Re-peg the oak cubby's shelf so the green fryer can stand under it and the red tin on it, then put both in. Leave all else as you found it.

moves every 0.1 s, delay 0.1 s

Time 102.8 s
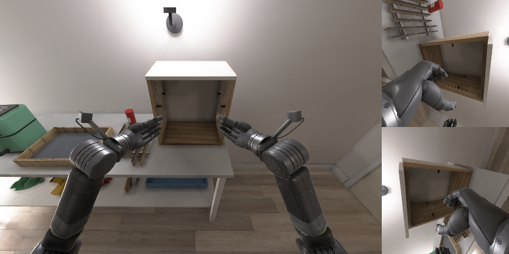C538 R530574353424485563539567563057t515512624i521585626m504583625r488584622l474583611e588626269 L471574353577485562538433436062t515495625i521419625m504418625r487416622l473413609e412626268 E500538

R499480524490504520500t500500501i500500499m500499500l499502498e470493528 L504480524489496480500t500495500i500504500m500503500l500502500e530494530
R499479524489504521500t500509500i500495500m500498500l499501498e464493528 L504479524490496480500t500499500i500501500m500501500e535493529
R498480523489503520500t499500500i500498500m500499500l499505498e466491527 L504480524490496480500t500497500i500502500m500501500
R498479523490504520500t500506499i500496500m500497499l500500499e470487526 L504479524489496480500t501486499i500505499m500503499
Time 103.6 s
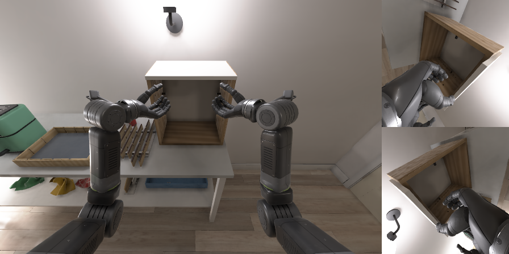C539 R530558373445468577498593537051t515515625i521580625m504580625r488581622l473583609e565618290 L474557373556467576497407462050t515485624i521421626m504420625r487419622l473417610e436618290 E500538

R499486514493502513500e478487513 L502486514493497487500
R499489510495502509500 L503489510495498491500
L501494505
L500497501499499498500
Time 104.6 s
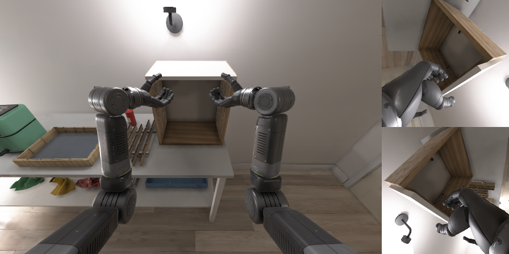C539 R530553379453466582484594530052t515514625i521580625m504581625r488581622l472583609e556612296 L474553379547466581483406471052t515487624i521420626m504420625r487419622l473417610e446612296 E500538

hold
hold
hold
R500498507t500503500i500497500m500497500r500497500l500497500 L500498507t500497500i500503500m500503500r500503500l500501500
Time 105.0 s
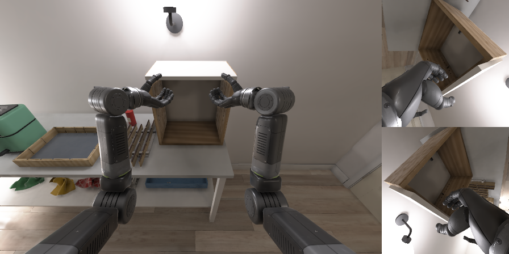C539 R530553379454466582483594529052t515514625i521580625m504581625r488581622l472583609e556612295 L474553379547466581483406471052t515487624i521420626m504420625r487419622l473417610e446612296 E500538

R500498517t500505500i500495500m500495500r500495500l500494500 L500498515t500495500i500505500m500505500r500505500l500503500
R500498525i500495500m500495500r500495500 L500498523i500505500r500505500l500503500
R500499527500500499500t500505500i500495500m500495500r500495500l500494500 L500499526t500496500i500505500m500505500r500505500l500503500
R500498527t500504500i500495500m500495500r500495500l500494500 L499498528t500496500i500506500m500505500r500505500l500503500
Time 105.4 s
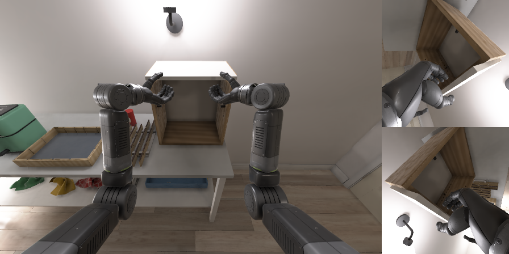C538 R530552387453466582483594529042t515518625i521575625m504576625r488576622l472577609e556610297 L474552386547466581483406471043t515482624i521425626m504424625r487424622l473420610e446610298 E500538

R500498527t500504500i500495500m500495500r500495500l500494500 L499498527t500496500i500506500r500505500l500503500
R500497523t500505500i500495500m500495500r500495500l500495500 L499498523t500496500i500506500m500505500r500506500l500503500
R500498519t500505500i500495500m500495500r500495500l500495500 L500498518501499500500t500496500i500506500m500504500r500506500l500503500
R501499510t500505500i500495500m500495500r500495500l500495500 L500498510t500496500i500506500m500504500r500506500l500504500
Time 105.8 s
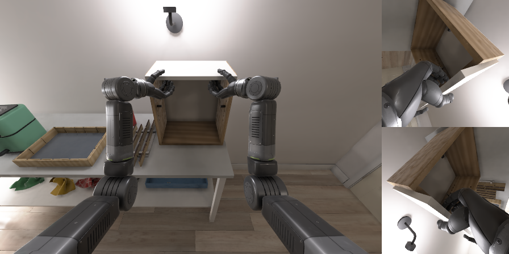C539 R530552397453466582484594529031t515523625i521569625m504569625r488570622l472570609e555604301 L474552397547466581483406471032t515478624i521432626m504430625r488430622l473423610e447605301 E500538

R501499503t500505500i500495500m500495500r500494500l500495500 Lt500495500i500506500m500505500r500506500
Rt500505500i500495500m500495500r500495500l501495500 Lt500495500i500506500r500506500l500504500
R500498498t500505500i500495500m500495500r500494500l501495500 Lt500495500i500502500m500505500r500506500l500504500
Rt500505500i500500499m500499500r500494500l500495500 Lt500495500m500505500r500506500l500504500
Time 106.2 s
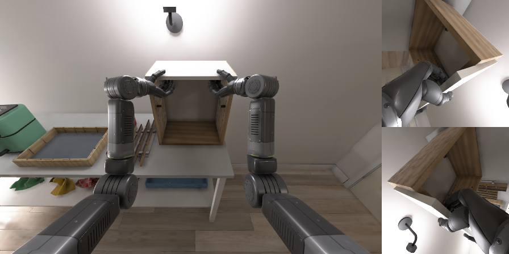C539 R530552399453466582484594529020t515529625i521564626m504564626r488563622l472564609e555603302 L474552399547466581483406470021t515472625i521437626m504435625r488438622l472428610e447604302 E500538

Rt500505500i500501500m500501500r500494500l500495500 Lt500495500m500505500r500501500l500505500
Rt500501500i500498500m500499500r500499499l500497500 Lt500495500m499500500r500500499l500505500
Rt502522491i500486496m500492497r500495498 Lt501489497i500508498m500503499r500504499l500508500
Rt505541478i499475490m500485494r501491497 Lt503469486i499521492m500509496r501506498l500510500
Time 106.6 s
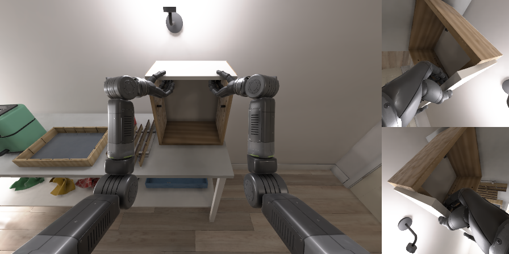C539 R530552399453467582484594529016t515532625i521564626m504564626r487562622l472559609e555603302 L474552398547466581483406470016t515468625i521437626m504437626r487439622l472434610e447604302 E500538

Rt508551464i498468484m501482491r501490496 Lt507453470i499531485m501516492r501509497
Rt508549465r501490496 Lt508450465i499533482m501517491r501510496
R500497497501499501500t508549465m501482491l500499500 Li499533482m501518491
R500496497m500481491 L500497498i499533483
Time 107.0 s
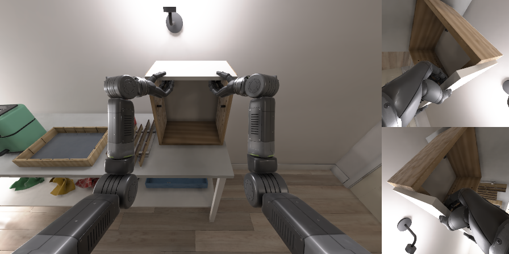C539 R530552399453468582485595529011t516536623i522562625m505563625r487561622l472558609e555603302 L474552398547467582484406471012t515465624i520439626m504438625r487440622l472443610e447603302 E500538

Rt508548466 Ll500501500
R500496497
Ri498468484l501497499
hold
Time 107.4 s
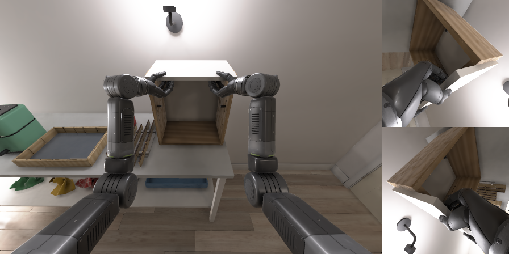C539 R530552398452468582485595528011t515536623i522562625m503563625r487562622l472558609e556602302 L474552398547468582485405471011t515465623i521439626m503438625r487440622l472444610e447603302 E500538

R500495497 L500496497
R500490494 L500490494
R500485487e502499501 L500485487502501498500
R500487471e502508495 L500487472e497507495
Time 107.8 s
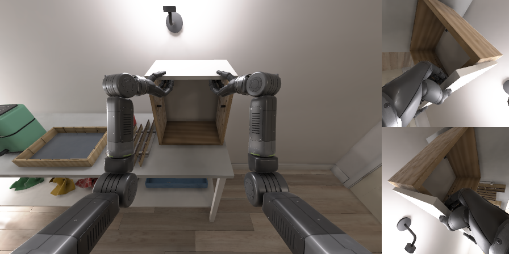C539 R530550397452468582486595528011t515536623i520562625m502563625r487561622l472557609e556602302 L474551397547468582485405471011t515465623i521439626m503438625r487440622l472444610e447603302 E500538

R499492457502500503500e501518488 L500494458e497518488
R499496447503500503500 L500497447e499524483
R499497443 L500497444e504524483
R500498443e492522483 L501498444503501498500e511522482
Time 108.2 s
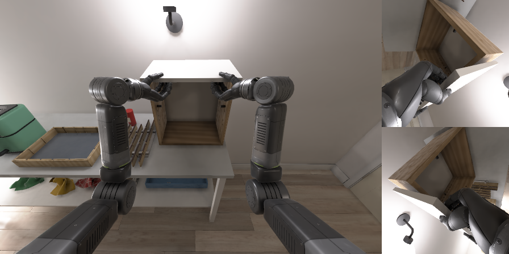C539 R530548381453467582486594529011t515536623i520562625m502563625r487561622l472556609e557607299 L474549381548467582485405471011t515465623i521439626m503438625r487440622l472444610e446607299 E500538

R500499444e483520483 L501499444e518521482
R500499444502499503500e476517483 L501500444e523518482
R500503447r502489495l500499500e477518482 L500503447t508452467i499534482m502519490e521518482
R500517459502500503500e489526473 L500517459e510526472
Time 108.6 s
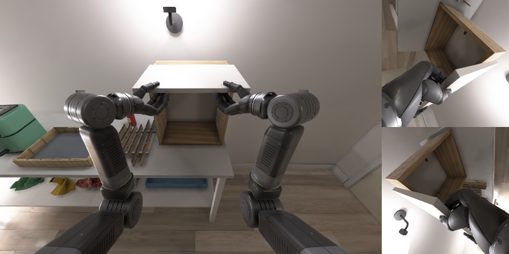C539 R530549359453467582486594530011t515536623i520562625m502563625r487562622l472556609e552614293 L474549359548467581485406470011t515465623i521439626m503438625r487440622l472444610e451614294 E500538

R500533473e503536461 L500533474e496537460
R500547487r501490496l500501500e517543449 L500547488e482543448
R500552495e518541442 L500552495e481541442
R500554499e511536439 L500554498e488536438
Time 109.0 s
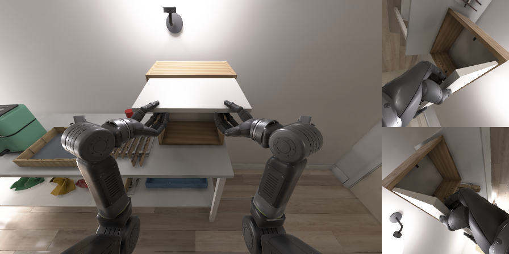C538 R530563350453466582485594530012t515536623i520562625m502563625r488561622l472557609e553625281 L474563351548467581485406470011t515465623i520439626m500438625r487440622l472444610e450625281 E500538

R500553498t508548467m503480490l500498500e511529439 L500553498e492529438
R500549498e511522443 L500550498e489522443
R501545498e508516450 L500545498e490516450
R501534499m499481491l500501500 L500534499t508452468m505520490e495510462
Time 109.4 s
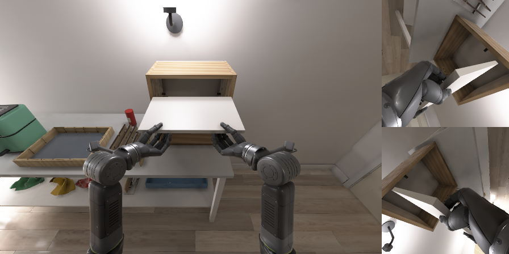C538 R530584350453466582485594530011t515536623i521562625m507563625r488562622l472557609e558637259 L474585351548467581485406470011t515465623i520439626m500438625r487440622l472444610e444637259 E500538

R501524499 L500523499e498506473
R500510500 L499510500e499503485
R500502500m498481491l501498500 L499502500502500498500m496517492e500502493
hold
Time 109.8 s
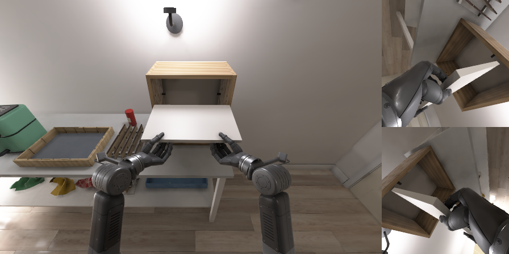C538 R530594350453466582485594530011t515536623i521562625m507563625r488562622l472558609e559639248 L474594351548466581484406470011t515465623i521440626m510439625r487440622l472444610e443639249 E500538

hold
Rt509548467l502500500 L500497500m497518491
R500497504500499502500 L500497504500500498500
R500497509499499503500 L499496508499500499500
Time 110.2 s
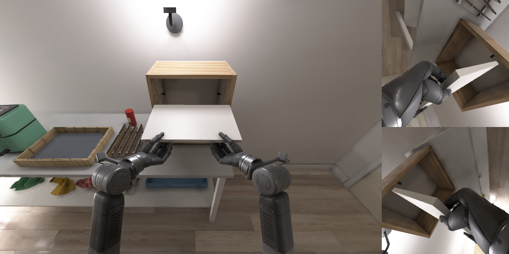C538 R530594350453466582485594530011t515536623i520562625m506563625r488562622l472557609e559639248 L474594351548466581484406470011t514465623i520439626m505439625r487440622l472444610e443639248 E500538

R500497513499499503500l502498499 L499495511499500499500
R499498512499499503500 L499496512499500499500
R500498511 L500498511
R500497509501500502500 L500497509
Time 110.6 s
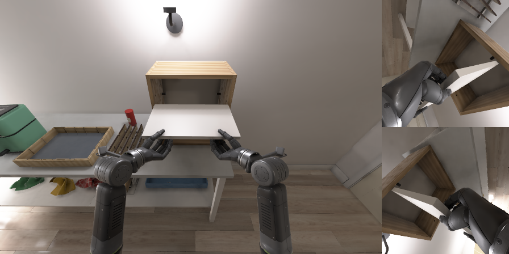C538 R530594355453469582483595526011t515536623i520562625m506563625r488562622l472557609e559638253 L474593355548470582486405474011t514465623i520439626m503439625r487440622l472444610e443638254 E500538

R500497508 L500498508
R500497507 L500497507
R500498505 L500498504
Lt509452468m502519491r502510496
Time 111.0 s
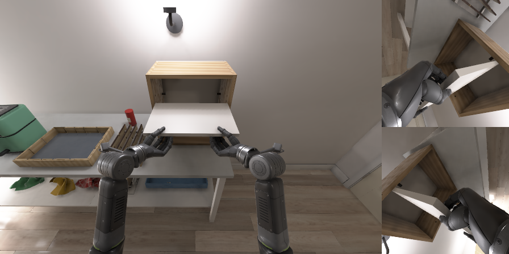C538 R530594359453469583484595526011t515536623i520562625m506563625r488562622l472557609e559637256 L474594359548470583486405474011t514465623i520439626m503439625r487440622l472444610e444637257 E500538

hold
hold
R500497507 L500497508
R500498519 L500497519
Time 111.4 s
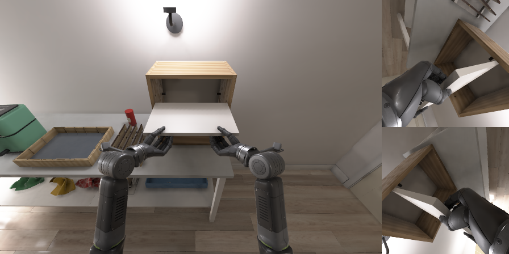C538 R530594359453469583484595526011t515536623i520562625m506563625r488562622l472557609e559637257 L474594359548470583486405474011t515465623i520439626m502439625r488440622l472444610e444637258 E500538

R500498534 L500497534e499492523
R500498543 L500499543e499489528
R500498549 L500498549e500486533
R500497551 L500497551e502483534
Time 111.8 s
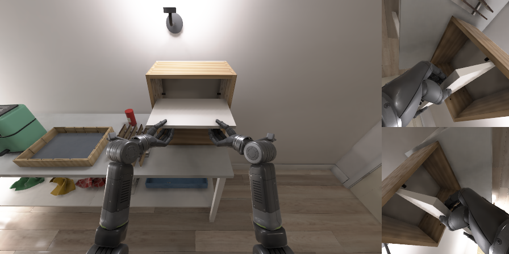C539 R530594373453469583484595526011t515536623i521562625m506563625r488562622l472557609e558634265 L474594374548470583486405474011t515465623i520439626m502439625r488440622l472444610e443634266 E500538

R500497551 L501497551e502480535
R500496551 L501497552e502478535
R500498552 L501497552m503520490e502475535
R500497552m499480490l502498499 L501497551e503472534
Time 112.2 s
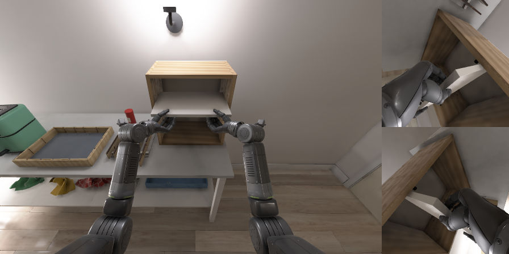C539 R530593394453469583484595526011t515536623i521562625m506563625r488562622l472557609e558626280 L474593395548470582486405474011t515465623i520439626m502439625r488440622l472444610e444626280 E500538

R500497548t510547467 L501496548e503470532
R500497542 L501497542e503471529
R500499530 L500498530501500497500
R500500518500500502500 L500500518500500497500
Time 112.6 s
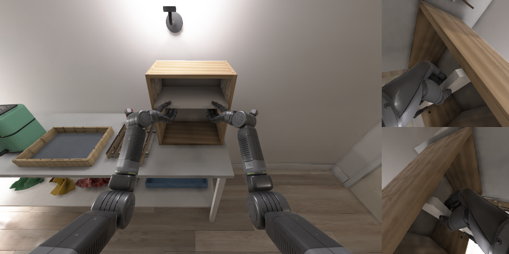C539 R530594413453469583484595527011t515536623i521562625m505563625r488562622l473556608e558615292 L474594413548470583486405474011t515465623i520440626m500439625r488440622l472444610e445614293 E500538

R500503507 L500503507t508452468m505521489r501509496
R500504501499499503500 L500504501500501497500
R500504498 L500503498
hold
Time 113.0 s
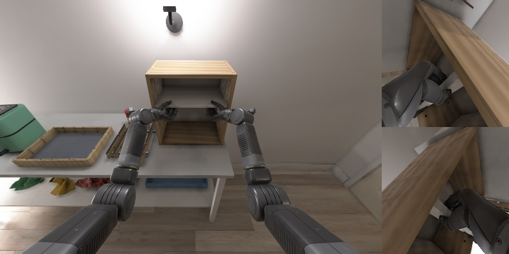C539 R530596417453471583484596524011t515536623i521561625m505563625r488562622l473557608e557610296 L474596417548472583486404476011t514465623i520440626m500439625r487440622l472444610e445610296 E500538

R500499499501500502500 L501498499501500498500
Lm505522488
R500498498
hold
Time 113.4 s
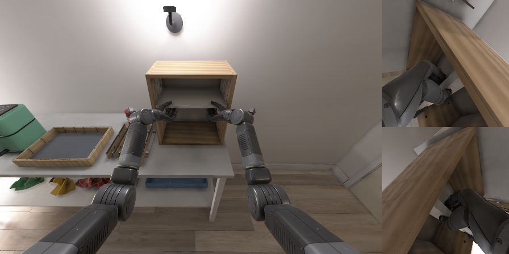C539 R530596417453471583484596524011t515536623i521561625m505562625r488562622l473557608e557610296 L474596417548472583486404476011t515465623i520440626m504439625r488440622l472444610e445610297 E500538

R500499498501500501500t505527488i500483494m499490496r500495498l501499500 L499498499t502473488i500518493m499511495r500504498
Rt500499500i500499500m500499500r500499500l500499500 Lt499500500i499500500m496501500r499500500
Ri500501500m500501500r500501500l500501500 Lt500501500i499499500m496499500r500499500l500499500
Rt500499500i499502500m501502500r500502500l500502500 Lt500501500i499499500m498498500r500499500l500498500
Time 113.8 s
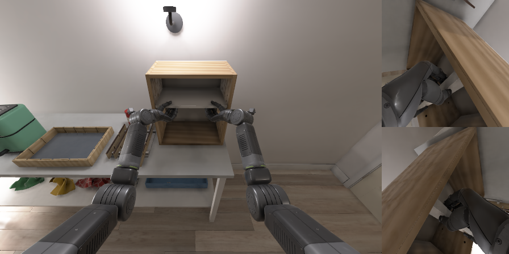C539 R530596417453471583484596525014t515533624i521562626m505563625r488562622l472556609e557610296 L474596417548471583485404476014t514467624i520438626m504438625r487439622l472444610e445610297 E500538

Rt500500499i499502500m500503500r500503500l500504500 Lt501501500i500499500m499497500r501498500l500497500
Rt500499500i500502500m500503500r500503500l500504500 Lt501502500i500498500m499497500r500498500l500496500
Rt500490500i500508500m500509500r500508500l500511501 Lt500509500i500493499m499492500r500492500l500488500
Rt500485501i500515499m499513500r500512500l500517501 Lt500513500i501487498m500485500r500487499l501483500
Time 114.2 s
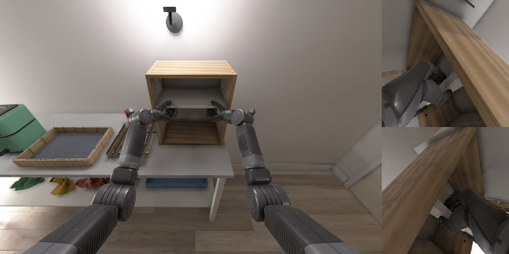C539 R530596417453470583483595525019t515532624i521565626m505566625r488566622l472561609e557611296 L474596417547470583484404475020t515469624i520435626m502434625r487436622l472440610e445611297 E500538

Ri500512500m499510500l500514501 Lt500517500i501481498m502483500r500482499l500483500
Ri500505500m499503500l501510500 Lt500517501i501483500m502483500r500484500l500480499
Ri500499500 Lt500518500i500485500m501484500r500484500l501484499
Lt500516500i500487501m501486500r500485500l501486497
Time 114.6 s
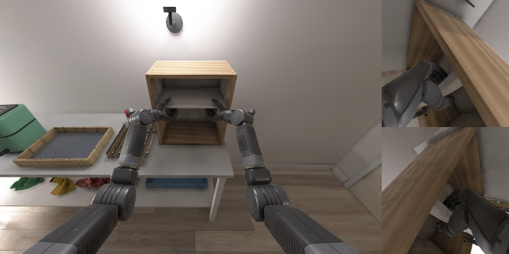C539 R530597417453470583483595525044t515518624i521578626m504577625r487577622l472577610e557611296 L474596417547470583484405475059t515489624i521415625m503414625r487416622l472416610e445610297 E500538

Lt500511500m500492500r500490500
Ll500495498
hold
Ll499495498
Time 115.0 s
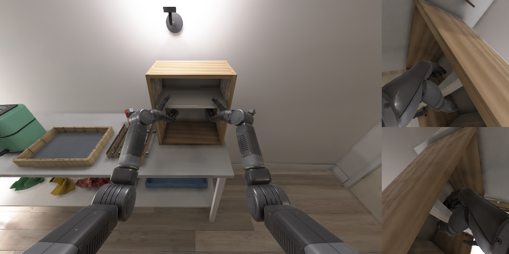C539 R530597417453470583483595525044t515517624i520576625m504576625r487577622l473579610e557611296 L474596417547470583484405475084t515502624i521404626m504404625r487404622l473407608e445611297 E500538

hold
hold
R500498494 L500499493
R500498486 L500499484
R500499475 L500499472
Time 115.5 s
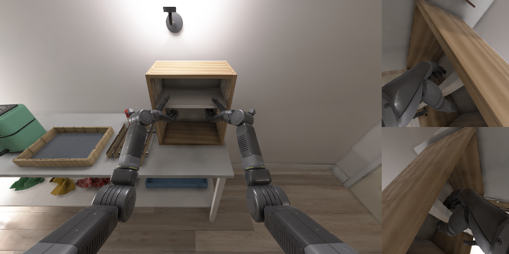C539 R530597416453470583483595525044t515517624i520576625m504576625r487577622l473579610e557611296 L474596416548470583484404475084t515502624i521404626m504404625r487404622l473404606e445611296 E500538

R500498465 L499497461
R500497458502499498500e507525473 L494496456502500505500e490525473
R501494454506497494500 L485494457504501514500
R502492453510494488500 L477492461507501522500
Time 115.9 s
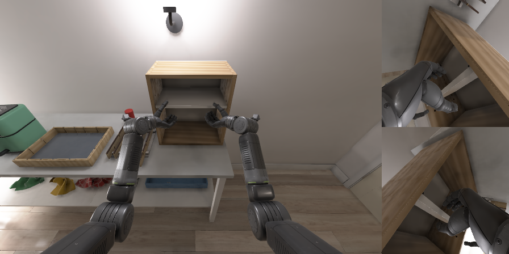C539 R530596403452470582484595526044t515517624i520576625m504576625r487577622l473579610e558620288 L473596402549472583488404474084t515502624i521404626m504404625r487404622l473404606e444620288 E500538

R501489455514491483500e528518473 L472490467508502527500
R502487458517490481500e539512475 L470489470509502529500
R502487458517490480500e541508476 L469488472509502529500
R502486458517490480500 L471489472509502529500
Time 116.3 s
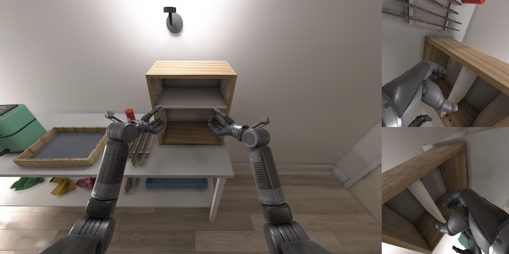C538 R530592385437468570502590543044t515517624i520576625m504576625r487577622l473579610e568627277 L462593389559483579522409464084t515502624i521404626m504404625r487404622l473404606e431625280 E500538

R502486457518489479500 L470488472509501529500
R502486458518490479500 L471488472509501529500
R502485458517490480500 L471488472509502529500e457492480
R501485458517490480500 L471488472509502529500e456489477
